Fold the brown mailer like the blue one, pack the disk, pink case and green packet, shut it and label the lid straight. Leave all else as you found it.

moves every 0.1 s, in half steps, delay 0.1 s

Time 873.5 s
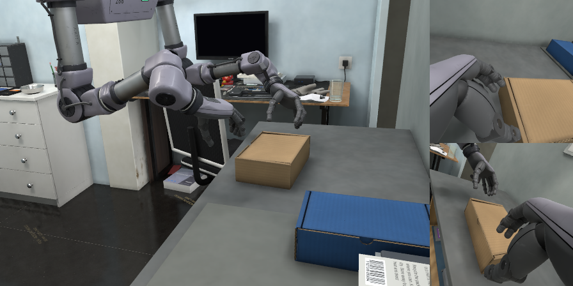C520 R508579482522594525586470541056t515511625i524582626m505582626r486582622l465582609e410557499 L555586537469568433408496538069t515495624i524411625m505411625r485411622l463412609e470557606

R550496468504516471500t500508500m500495500 L475476522508528462500i499505500m500505500l501505500
R552494468503518469500t500509500i500495500m500494500r500495500l501496500 L473476522508528462500t500495500i499505500m500505500r500504500l501505500
R552494468503520469500t500504500i499495500m500494500r500495500l501495500 L473476522506528463500t500496500i500505500m500505500r500504500l501505500
R552496468502518471500t500500499i500498500m500499500r500495500 L473476522506528463500t500496500i500505500m500505500r500505500l501505500
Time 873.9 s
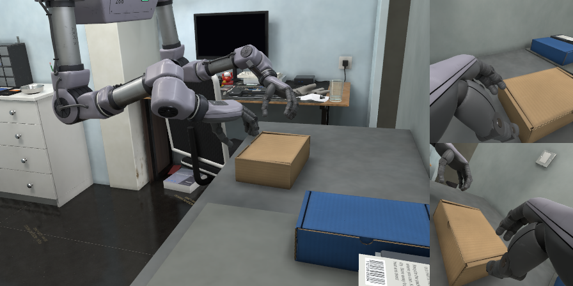C520 R519578475544587523582451529040t515519625i523575626m505574626r487576622l466576609e410557494 L549581542478579443419517556056t515489624i524418625m505418625r486416622l465419609e466556613

R552496468504518471500t501507498i500496499m500498499 L473476522508528464500t500496500i500505500m500505500r500505500l501505500
R552496468504518471500t500501500i500498500m500499500 L475476520508528464500t500496500i500505500m500505500r500505500l501505500
R550496468502518471500t500503500i500498500m500498500 L475478520507530465500t500496500i500505500m500505500r500505500l501505500
R550496470502518471500t500509498i500494499m500496499 L473478522507528465500t500496500i500505500m500505500r500505500l501505500
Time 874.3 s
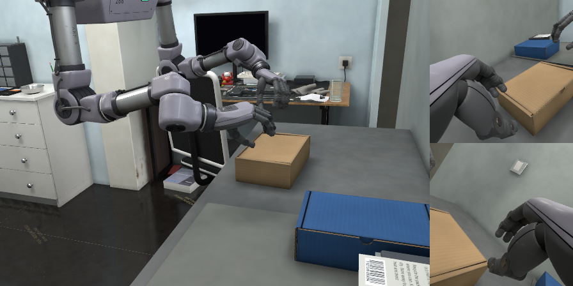C520 R531576468564575518573434518036t515522624i523572625m505573625r487573622l466574609e413557491 L544577547490587452440533573045t515485624i523425625m505424625r487422622l466426609e463554622

R552496471504518471500t500499500i500501500m500499500 L473478522508528464500t500496500i500505500m500505500r500505500l501505500
R552496469504518471500i500502500m500501500 L473480522508528464500t500496500i500505500m500505500r501506500l501505500
R552498469503518469500t500495501 L475478522507528465500t500495500i500505500m500505500r501506500l501505500
R546498472502516473500 L477480520505526467500t500495500i500505500m500505500r501506500l501505500
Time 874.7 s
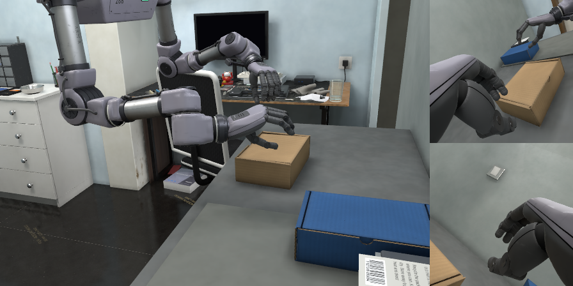C520 R543575461580559510558419507035t515522624i523572625m505572625r487573622l466574609e418556487 L539572552505591458467541585034t515480624i522431625m505431625r487430622l468432609e461551633

R529498481501512484500 L484488513505516479500t500495500i500505500m500505500r501506500l501505500
Lt500495500i500505500m500505500r501506500l501505500
Lt500495500i500505500m500505500r501506500l501505500
Lt500495500i500505500m500505500r501506500l501505500
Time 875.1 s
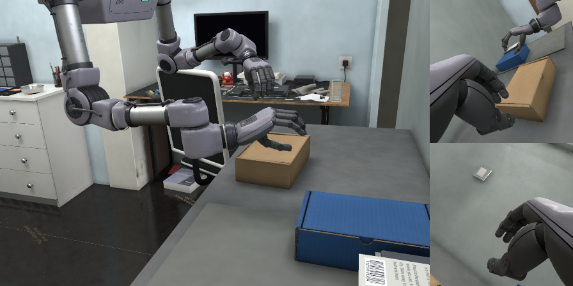C520 R547575458585553506553415504036t515522624i523572625m505572625r487573622l466574609e421556485 L537570554511591459477542588021t515474625i522437625m505437625r488438622l469438609e460549637

Lt500495500i500505500m500505500r501506499l501505500
Lt500495500i500505500m500505500r501506499l501505500
Lt500494500i499505500m500505500r501506500l501505500
Lt500494500i499505500m500505500l501505500 B501500499
